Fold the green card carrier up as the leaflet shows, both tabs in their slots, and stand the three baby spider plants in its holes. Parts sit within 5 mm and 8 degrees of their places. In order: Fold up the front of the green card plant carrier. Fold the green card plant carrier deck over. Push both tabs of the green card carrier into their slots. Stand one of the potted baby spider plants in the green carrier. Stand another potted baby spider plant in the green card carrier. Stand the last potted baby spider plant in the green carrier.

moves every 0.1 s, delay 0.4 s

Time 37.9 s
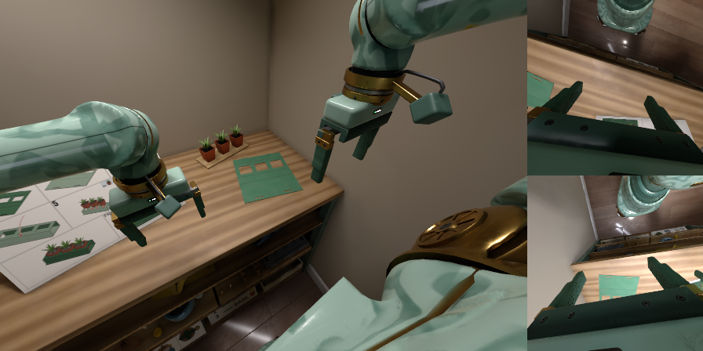C542 R534553314499600500417499444110e601486287 L451584301500600499417499445110e398527252

hold
B501501497
B502505487
B504510474
B507515462
R499499499 B509519451
L499500500 B511522441
B512525432
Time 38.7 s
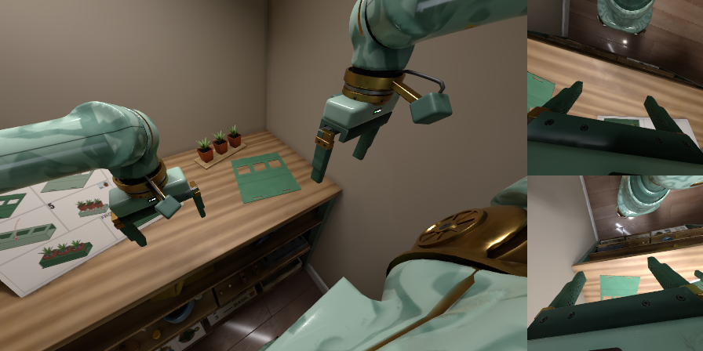C542 R534553314499600500417499444110e600486288 L451584300499600499417499445110e398527251

B514528426
B515529423
B515530421
B515529421
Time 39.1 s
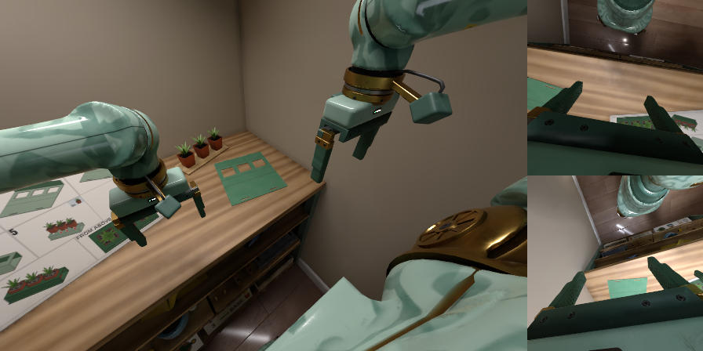C542 R534553314499600500417499444110e600486289 L451584301500600499417499445110e399527250

B514528423
B513526429
B512524436
B510521445
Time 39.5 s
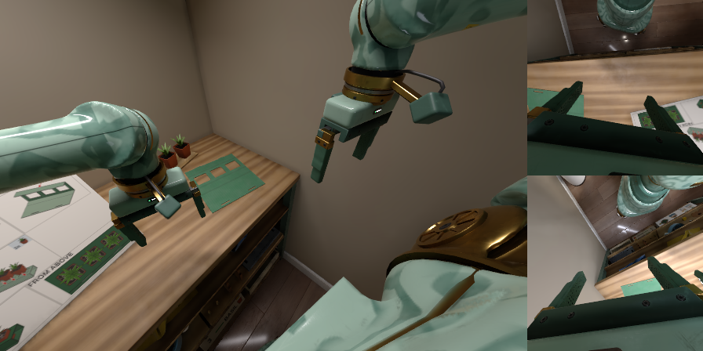C542 R534553314499600500417499444110e600486290 L451584301500600499417499445110e399527250

B508517456
B506512468
B504507481
R501500500
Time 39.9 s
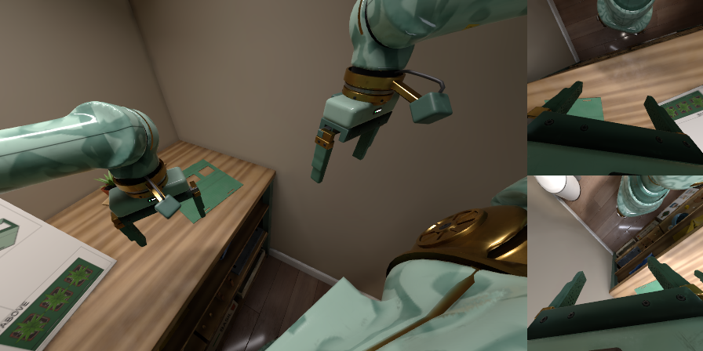C542 R534553314499600500417499444110e601486289 L451584301500600499417499445110e399527250

hold
hold
hold
hold
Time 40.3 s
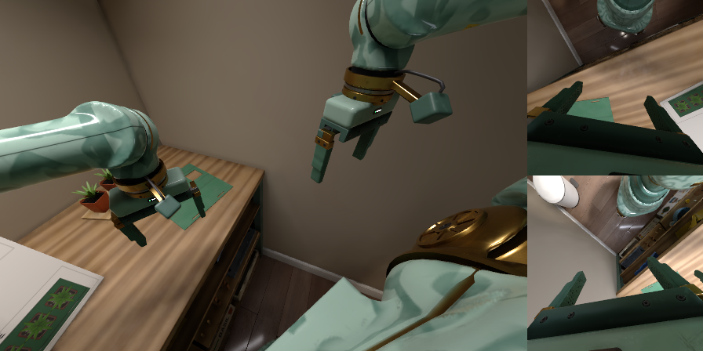C542 R534553314499600500417499444110e601486287 L451584301500600499417499445110e398527252

R479504508503498503500e493504522 L490505514500504500500
R459508517506495506500e480502536 L481510528500509500462
R448511523508494508500e471497536 L475513536500511500500
R448511523509494508500e469499534 L473511536500511500500
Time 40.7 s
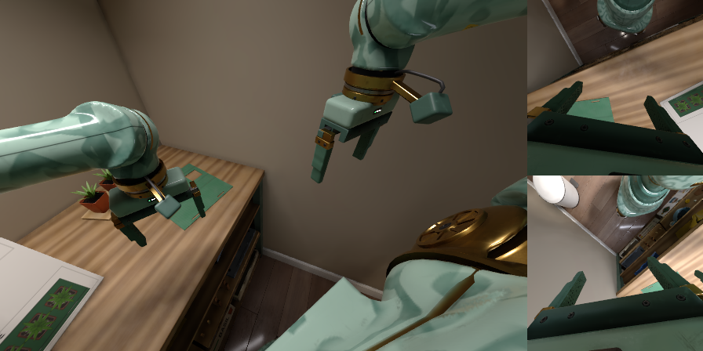C542 R534553314499600500417499444110e601486287 L451584301500600499417499445110e398527252

R449511520509494509500e470503534 L472507533501512500500
R450511521508493509500e470507535 L472505533501513500500
R449512522508494509500e469509532 L470504533501514501500
R452512521508494509500e470510528 L471502531501513501500
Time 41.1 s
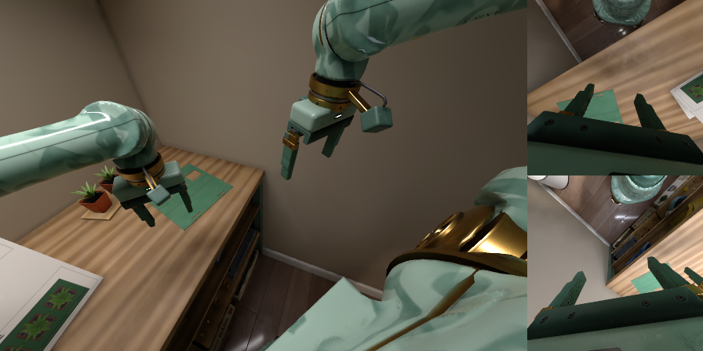C542 R519557321491599508421498439110e594486297 L444588312500600499411499455072e400532254

R469508512505496506500e482508518 L481501519501508500500
hold
R499499499 L500499500501501501500
R501499499501500501500
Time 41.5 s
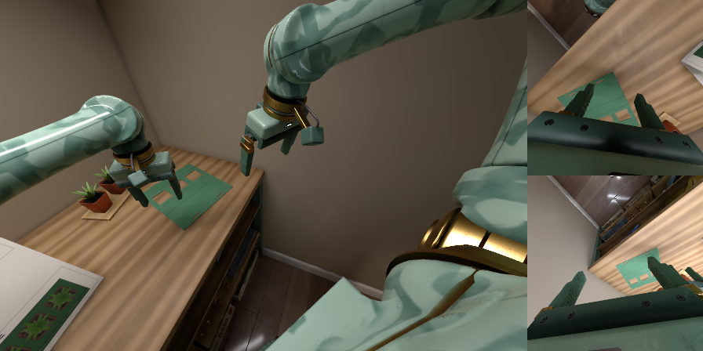C542 R500561329481597517426497433110e579487312 L433590324500600499405500470072e404538259

L500499500
hold
hold
L500499499
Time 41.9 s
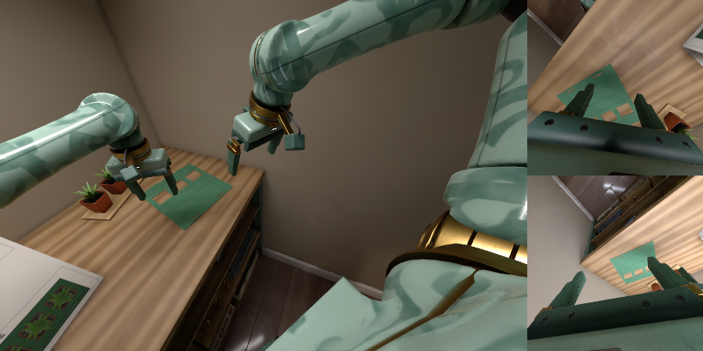C542 R492563332475595520429496430110e574489316 L428590329500600499403500478072e407540261

L500499499
R500499500 L500499499
hold
R501499499
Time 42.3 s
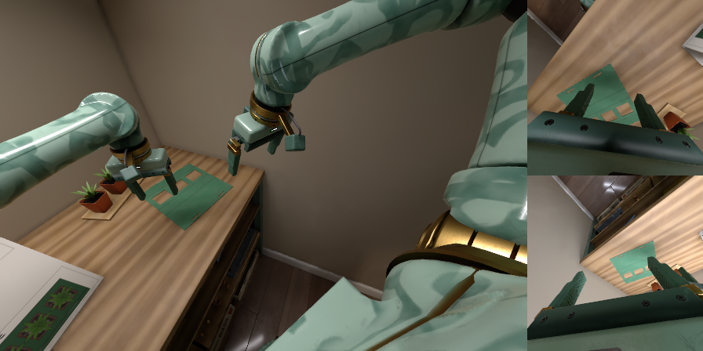C542 R492563332475595520429496430110e575489316 L428590329500600500403500478072e407540261

R501499499
hold
R500501500 L500501500
R500507500e495497494 L500507500e498506501
R500514500e492499490 L500515500e495514502
R499521500e492505491 L499522500e493520503
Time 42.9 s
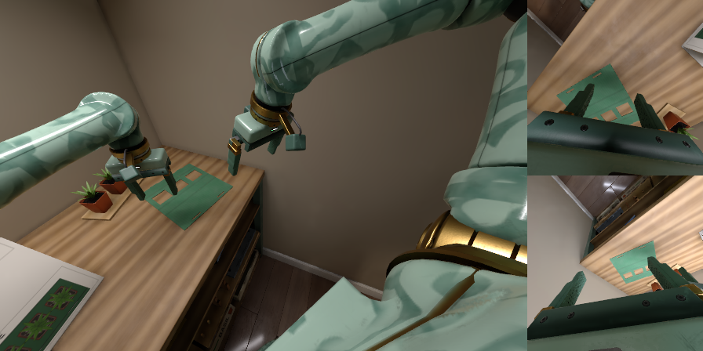C542 R493563332475595520429496430110e575489316 L428590329500600500403500478072e407540260

R499526500e491510494 L499526500e493522503
R500526500499500500500e493512497 L500526500499500500500e493522503
R501522500e495514498 L501522500e493520503
R500520500e496515498 L501520500e492519503
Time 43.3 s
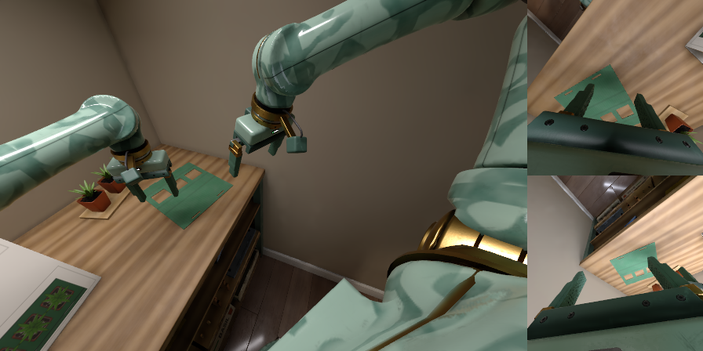C542 R493564331475595520429496430110e574485313 L429591328500600500403500478072e407539260

R500520500e497516499 L500520499e491519503
R500520499e497517499 L500520499e491519503
R500519499e498517499 L500519500e491518503
R500520499e498517499 L501520500e491518503
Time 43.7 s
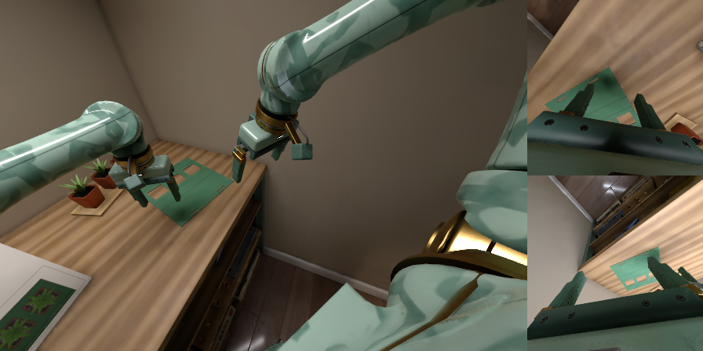C542 R495565328475595520429496430110e573481308 L431592325500600499403500478072e406539258

R501520499e498517499 L500520500e491517503
R501519499e498517499 L500519499e491516503
R501518499e498516498 L501517499e491515503
R501515499501500500500e500516496 L501514499501500500500e491512503
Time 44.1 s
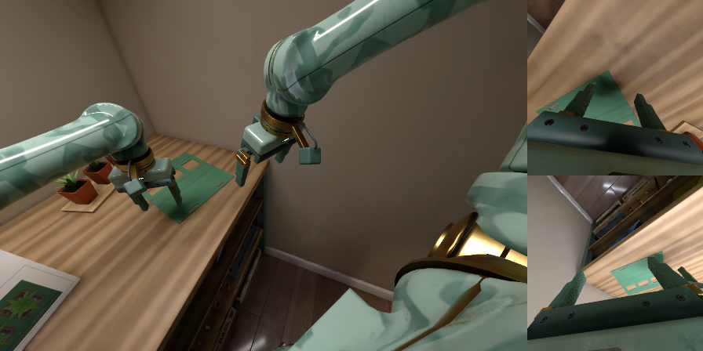C542 R497565325475595520429496430110e575479304 L433592322500600499403500477072e405538256

R501509499e502513494 L501508499e492506502
R501502498e501505495 Le496499501
L500498499
R500499499
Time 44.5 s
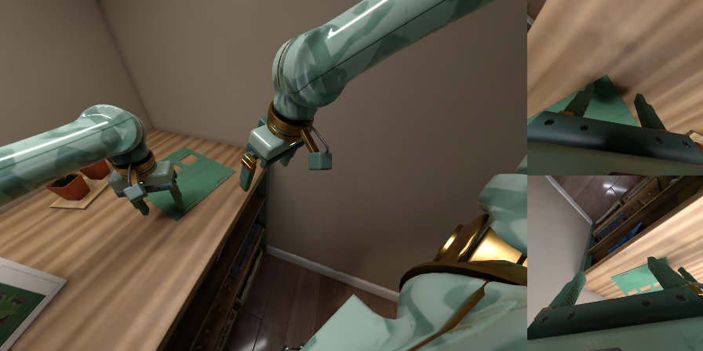C542 R500564321475595520429496430110e576477300 L436591318500600499403500477072e404536254

hold
hold
R481506508503497503500e488507518 L490500508500504500500
R461512516506495506500e475514534 L480498517500509500500
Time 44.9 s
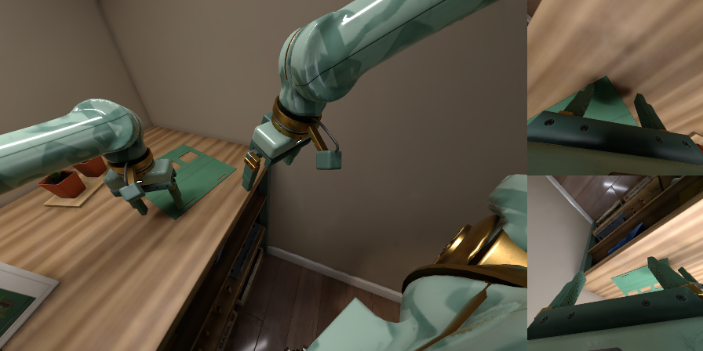C542 R501562319475595521429496430110e578476296 L437588316500600500403500477072e403533253

R450516521508494508500e469521541 L473497521500511500500
R450516521508494508500e470526541 L473496520500511500500
R452516519508494509500e472532540 L474493518500512500500
R453517519508494509500e473538539 L474492516500512501500
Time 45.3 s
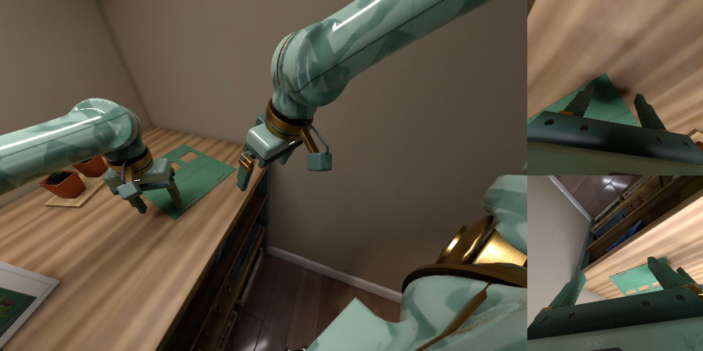C542 R496563322472593522431496428110e576477300 L434588319500600500402500481072e403534254

R453520521508494509500e475544537 L473492515501511501500
R453521520508494509500e475549534 L473491514501511500500
R458526517507494508500e478555531 L474496510500511500500
R465529515506495507500e480545522 L477501507500510501500
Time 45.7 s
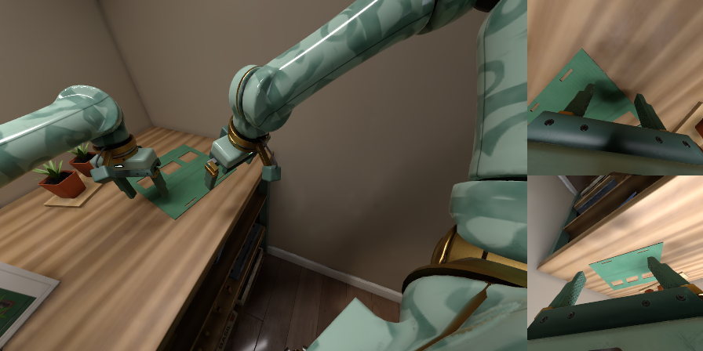C542 R476570330460587529437498422110e563487316 L423586327501600499400501498072e407535256

R480520509504498505500e486527511 L486503503
R492507503
R499499499 L500498499501500500500
hold
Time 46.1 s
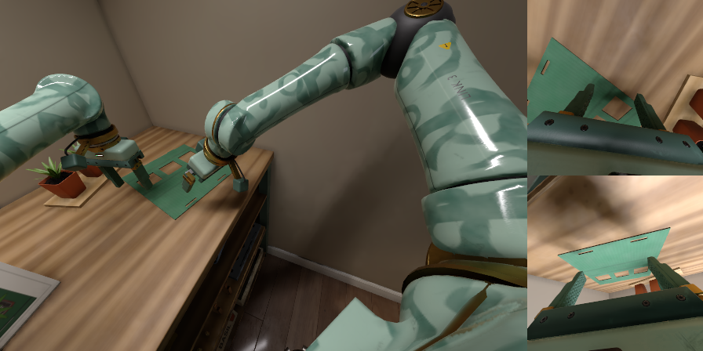C542 R459579337450580533443499417110e552506330 L413584332501600499401501512072e413535260

hold
hold
hold
R504512501
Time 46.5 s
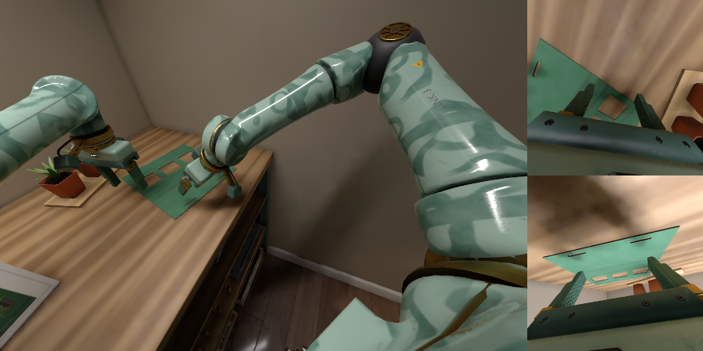C542 R454584339446577535445500417110e548513333 L410584332500600500402500517072e414536261

R506524502
R505527502
R502520501
R501511499
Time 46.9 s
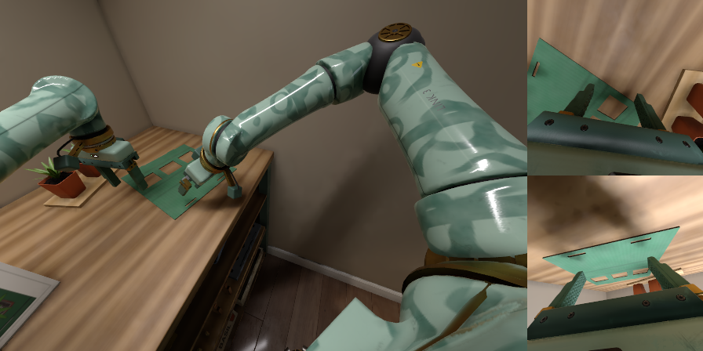C542 R454584339446577535445500416110e549513333 L410585332500600500402500517072e414536261

hold
R503508496500498498500
R505507492500495498500
R510507484500490498500
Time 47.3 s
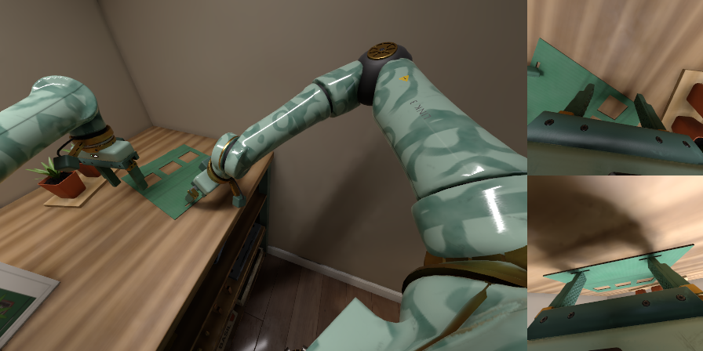C542 R455592340446576535445499416110e549519334 L410585332500600500402500517072e414536261

R514508478500486497500e515504501
R516508476500484497500e519505501
R515508477500484497500
R515508476500484497500 L501499501
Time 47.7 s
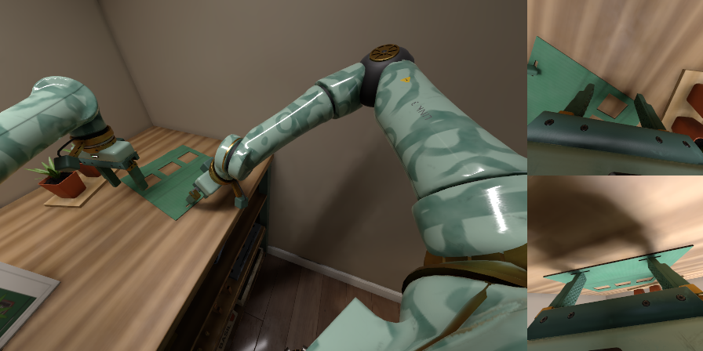C542 R456593339444575535446499416110e550519335 L410585332500600500402500517072e415536261

R515508477500484496500 L502497501
R513508480500487496500 L503496501500501500500
R510508485500490497500 L502497501
R506509490 L502497502
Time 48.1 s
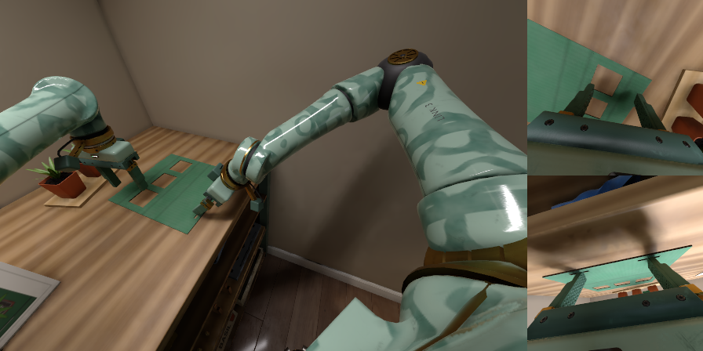C542 R461592332438575524463499407110e558521335 L410585333500600500401500517072e414536261

R504510495500497497500 L503497502
R503510496
hold
L500499500
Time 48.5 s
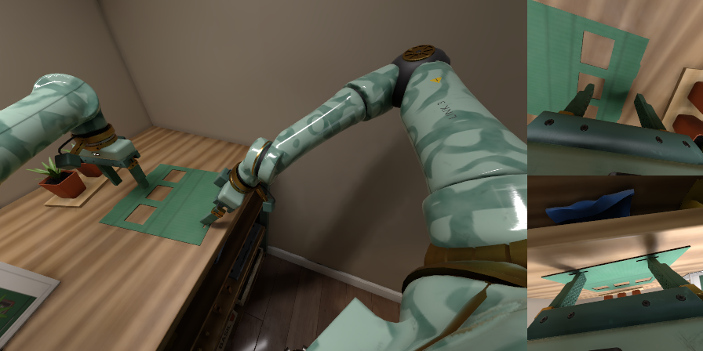C542 R465592325435575513480499402110e563519334 L410584333500600500402501518072e416535261

hold
hold
hold
L500500501
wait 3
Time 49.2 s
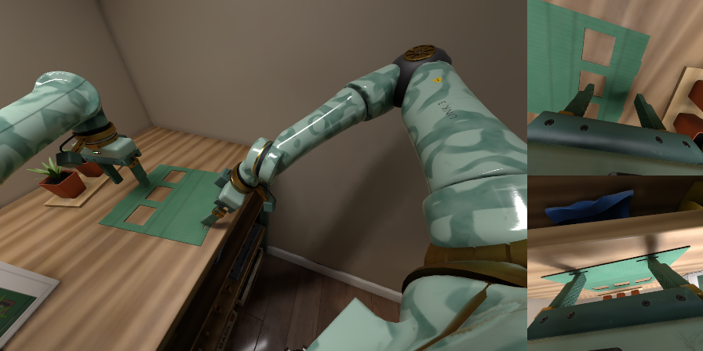C542 R465592324435575512480499402110e564519334 L411583334500600500402500518072e417535262

R502510492500496497500 L497503496500499500500
R501510488500494497500 L495506492500498500500
R500510485500493497500 L494508489500497500500
R499510485500493497500 L494508490500497500500
